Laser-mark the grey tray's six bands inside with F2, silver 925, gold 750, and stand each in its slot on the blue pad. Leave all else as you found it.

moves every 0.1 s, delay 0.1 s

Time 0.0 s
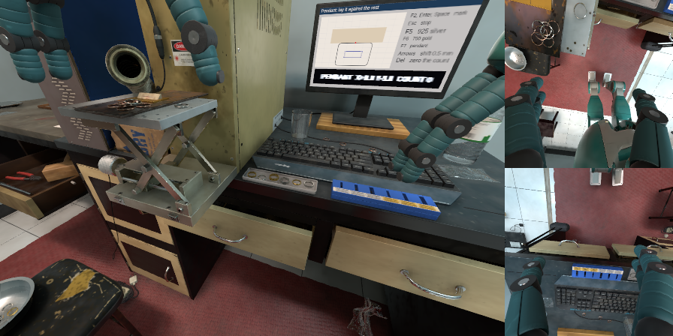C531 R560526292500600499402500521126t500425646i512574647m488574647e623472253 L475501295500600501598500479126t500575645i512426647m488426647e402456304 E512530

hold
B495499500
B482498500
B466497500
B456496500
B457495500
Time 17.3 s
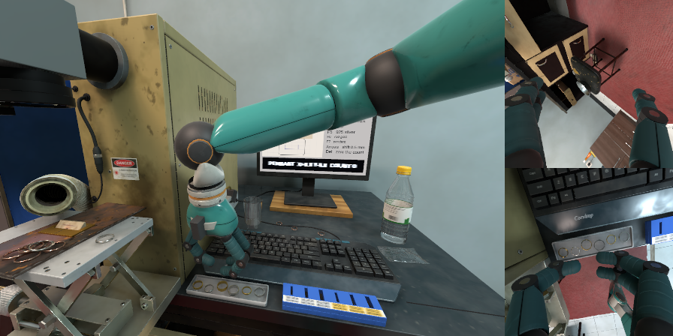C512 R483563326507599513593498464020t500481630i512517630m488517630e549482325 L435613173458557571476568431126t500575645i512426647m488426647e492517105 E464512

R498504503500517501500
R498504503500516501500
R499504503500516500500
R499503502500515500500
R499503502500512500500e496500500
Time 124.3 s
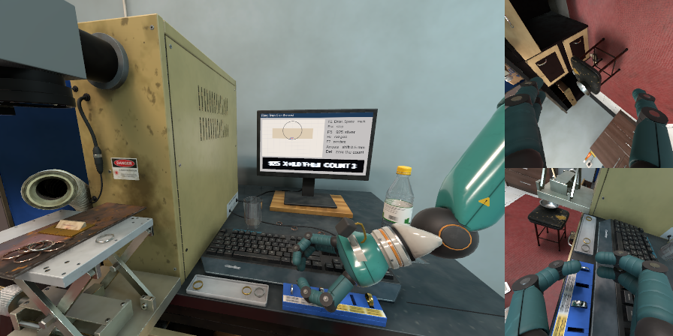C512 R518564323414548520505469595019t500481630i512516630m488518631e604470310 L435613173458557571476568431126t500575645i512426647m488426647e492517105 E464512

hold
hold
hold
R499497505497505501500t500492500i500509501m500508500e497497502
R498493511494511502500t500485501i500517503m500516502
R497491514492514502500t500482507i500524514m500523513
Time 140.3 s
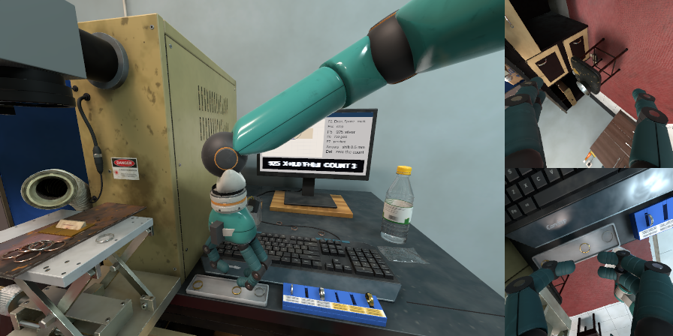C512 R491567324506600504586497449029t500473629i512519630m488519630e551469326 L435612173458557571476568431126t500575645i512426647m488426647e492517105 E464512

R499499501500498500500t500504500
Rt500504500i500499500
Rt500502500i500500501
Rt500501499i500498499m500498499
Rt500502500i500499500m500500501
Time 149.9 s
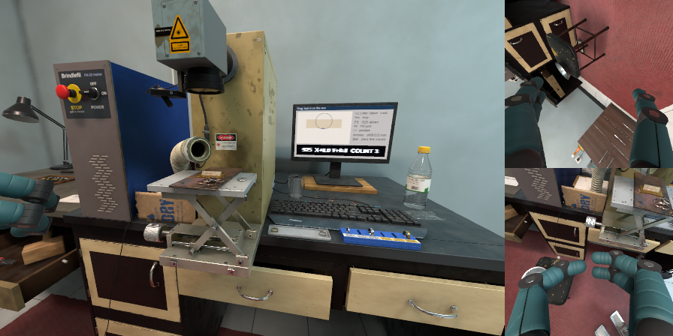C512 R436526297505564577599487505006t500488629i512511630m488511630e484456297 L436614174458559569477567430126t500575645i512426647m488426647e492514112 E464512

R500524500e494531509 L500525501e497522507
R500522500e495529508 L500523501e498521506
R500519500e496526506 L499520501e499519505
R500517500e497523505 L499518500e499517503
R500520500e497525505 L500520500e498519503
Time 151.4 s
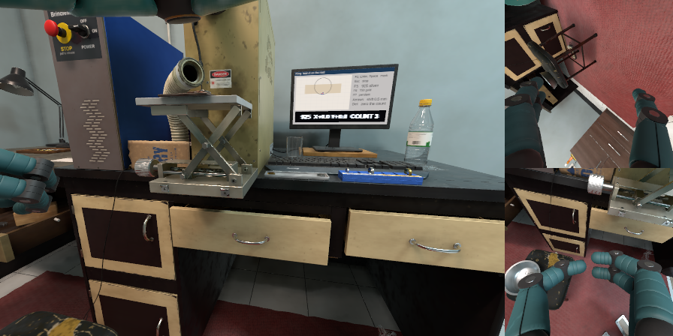C513 R436523301504563577599487506006t500488629i512511630m488511630e478460311 L436611179457558569478567430126t500575645i512426647m488426647e489509124 E464512

R499519501e497518502 L500519500500500501500e498519503
R500519500e497518502 L500519501e498519503
R500519500e497518502 L500519500e498518503
R500520500e497517502 L500519500e498518503
R500520500e497518502 L500520500e498518503
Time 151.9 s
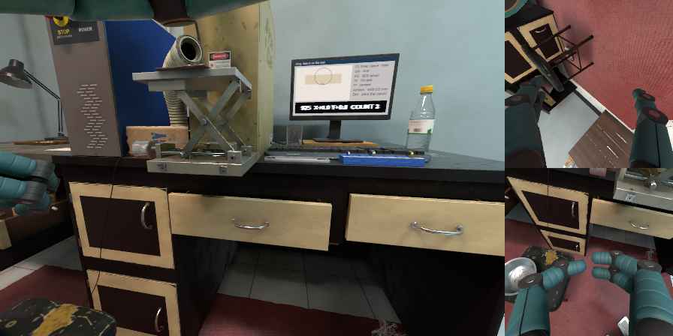C512 R436521301504563577599487505006t500488629i512511630m488511630e477458312 L435609180458558570476567430126t500575645i512426647m488426647e487507125 E464512

R500519500e497518502 L500519500e498518503
R500519500e497517502 L500519500e499518504
R500520500e497517502 L500519500e499518504
R500517500e497516502 L500517500e498516503
R500515500e497514503 L500515500e498514502
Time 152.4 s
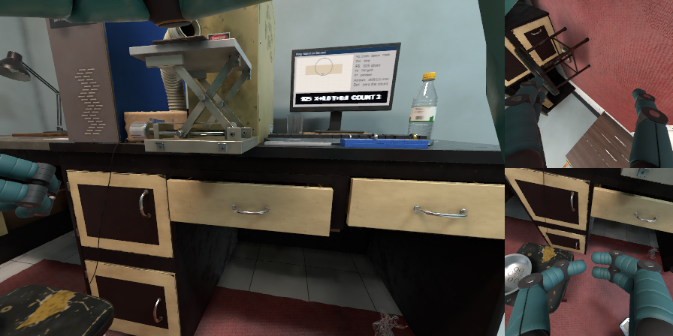C512 R435522302505563577599487504006t500488629i512511630m488511630e475459313 L433611180458558570475567430126t500575645i512426647m488426647e483507127 E464512

R500517500e496515502 L500517501e498517503
R500521500e496518503 L500520501e498519504
R499521500e495519503 L500521500e498520504
R500520500e495519503 L500521499e498519504
R500521500e495519503 L500521500e498520504
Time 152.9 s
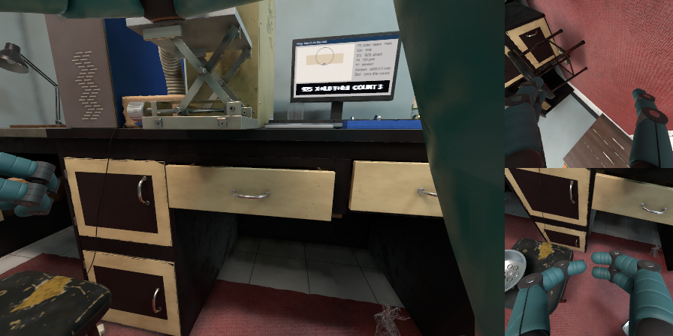C513 R436523302505563577599487504006t500488629i512511630m488511630e473459314 L434612180458558570476567430126t500575645i512426647m488426647e483508128 E464512

R500522500e495519503 L500522501e497521505
R500520500e495518502 L499520501e497520504
R500519500e495518503 L499520500e497519504
R500520500e495518503 L499520500e497520505
R500518500e495516502 L500518500501500500500e498518504
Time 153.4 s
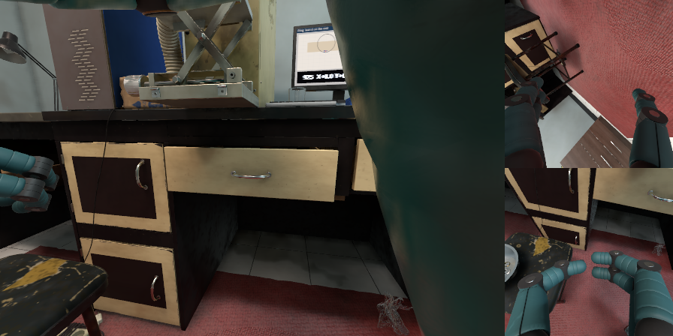C513 R437525302503563578599487506006t500488629i512511630m488511630e471459316 L437613180457558569477567430126t500575645i512426647m488426647e487509132 E464512

R500517500500500501500e495516502 L500518500e498517504
R500517500e495518503 L500518500e498517504
R500514500e496515502 L500515501e499514503
R500511499e496512501 L500512501e498511502
R500508500e497509500 L500509500e499508502
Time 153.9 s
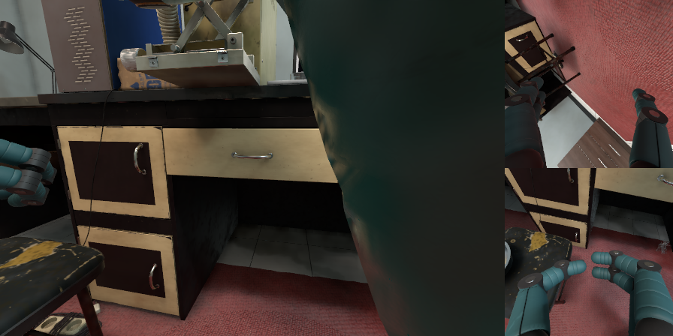C512 R437517303505563577599488504006t500488629i512511630m488511630e469452318 L434606182458557571475568431126t500575645i512426647m488426647e481502134 E464512

R500505500 L500506500e500506502
Le500503501
hold
hold
E508555
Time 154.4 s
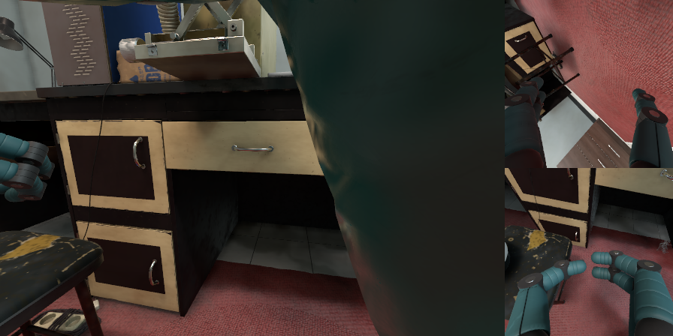C511 R436511300504563578599488504006t500488629i512511630m488511630e468445315 L434600178458557571476568431126t500575645i512426647m488426647e481496131 E464512

hold
hold
hold
hold
hold
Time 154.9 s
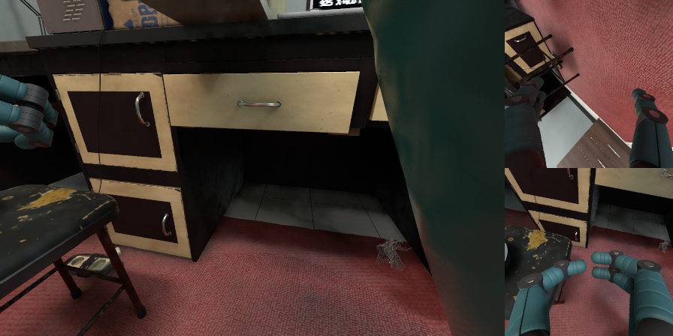C523 R437512304507563577599488501006t500488629i512511630m488511630e469446319 L431601183460557572474568431126t500575645i512426647m488426647e477496134 E466523

R500501499
R502510495498500498500
R505531483492498492500e493518495
R511556467485496485500e488531489
R518570452480496482500e486544484
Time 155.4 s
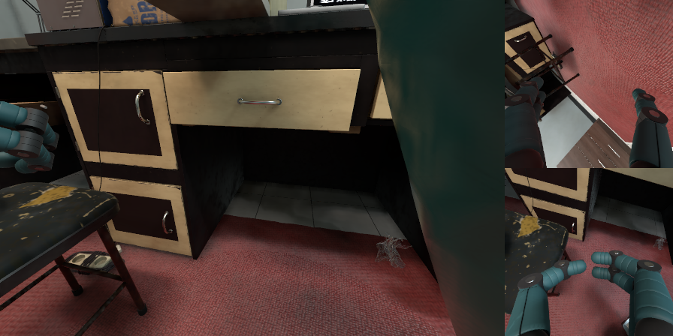C524 R439521299511569572598480504006t500488629i512511630m488511630e467450317 L431601183460557572474568431126t500575645i512426647m488426647e477496135 E466523

R523570445478496482500e488547482
R522554451481497485500e493538485
R515532468487498491500e497523491
R506511487
hold
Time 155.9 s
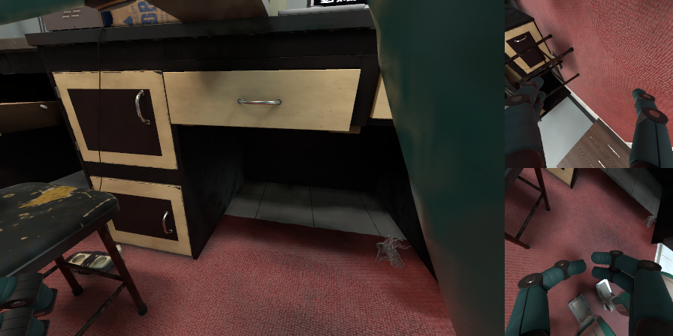C524 R449549275527582550589459519006t500488629i512511630m488511630e462470309 L431601183460557572474568431126t500575645i512426647m488426647e477496134 E466523

hold
hold
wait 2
R499502500499501500500
R498504499497501501500
R498507498495502502500e504510507
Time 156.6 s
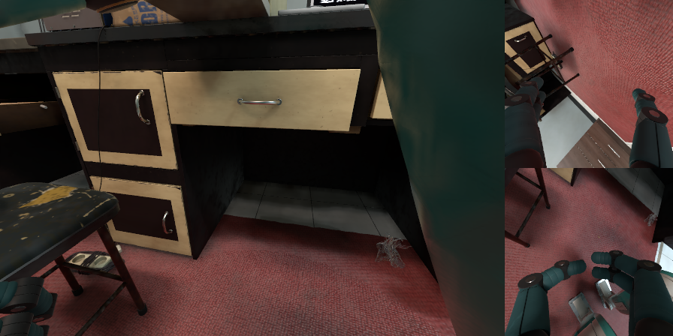C524 R449549275527583548589459519006t500488629i512511630m488511630e462471309 L431601183460557572474568431126t500575645i512426647m488426647e477496135 E466523

R497511496493503502500e506516509
R495515495491505503500e509520512
R494518495490506504500e512524515
R494521496488507505500e516528517
R493523497487509506500e520531518
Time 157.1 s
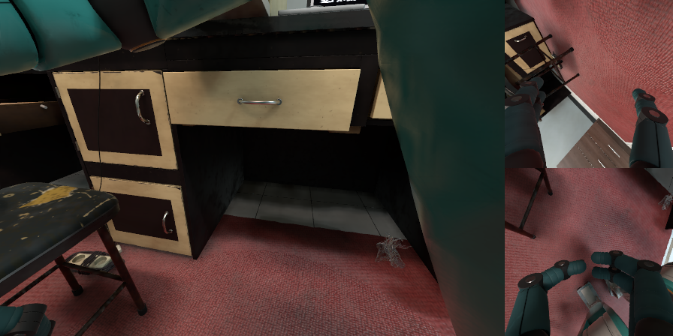C524 R447556273526590534593467518006t500488629i512511630m488511630e466480315 L431601183460557572474568431126t500575645i512426647m488426647e477496135 E466523

R492526500487511506500e524535518
R493529503487512507500e528538518
R495532507487513507500e534540518
R498534511489515507500e538541515
R501537515491516507500e542541512
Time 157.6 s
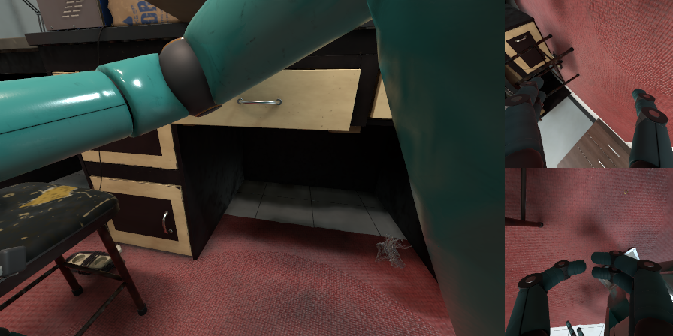C524 R443571272519598505598481503006t500488629i512511630m488511630e480499324 L431601183460557572474568431126t500575645i512426647m488426647e477496135 E466523

R506540521492516507500e547540510
R512542525494516506500e551537507
R520545529496517505500e554535503
R527546532499517504500e555531500
R534546533501516503500e556527497
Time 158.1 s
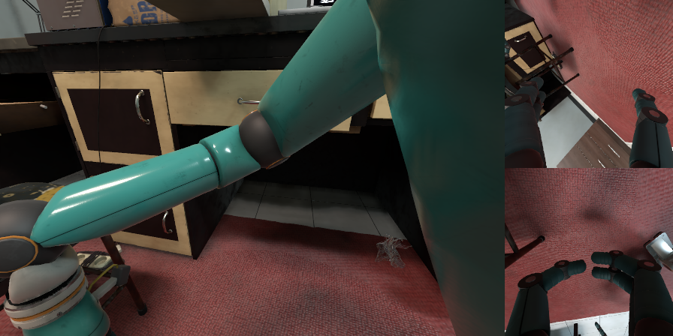C524 R446591282508599488597490477006t500488629i512511630m488511630e506521329 L431601183460557572474568431126t500575645i512426647m488426647e477496134 E466523

R540544533502514502500e555522494
R546542533504512500500e553517493
R549538531505511499500e550513492
R552534529506509499500e548509491
R552530526506508498500e544505490
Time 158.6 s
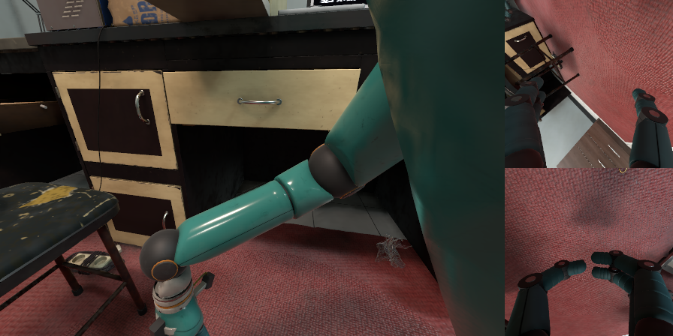C524 R470618302502600491586493450006t500488629i512511630m488511630e536532326 L431601183460557572474568431126t500575645i512426647m488426647e477496135 E466523

R549524522505506498500e538502491
R545520519505505498500e533500492
R539515515505503498500e527500493
R533511512504502497500e521499494
R524507509503502498500e515499495
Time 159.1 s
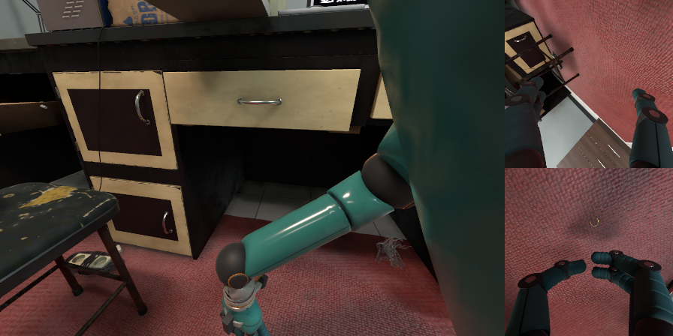C524 R494630313505600500580495440006t500488629i512511630m488511630e556533321 L431601183460557572474568431126t500575645i512426647m488426647e477496135 E466523

R515504505502501499500
R507502502
hold
hold
hold
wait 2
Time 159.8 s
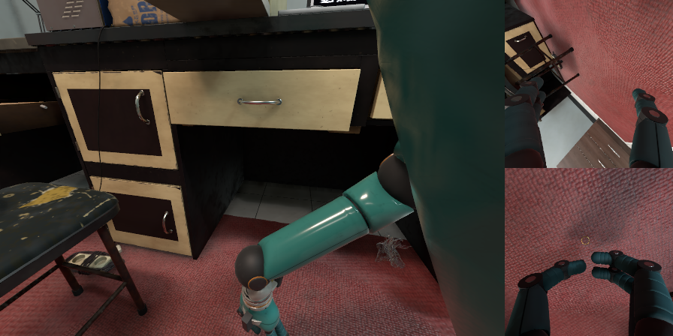C524 R503633317508600503579496439006t500488629i512511630m488511630e561532320 L431601183460557572474568431126t500575645i512426647m488426647e477496135 E466523

R499500499
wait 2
R500501501t500499500i500501500m500501500
R501508502t500493500i500507500m500507500
R501515503
R502520505
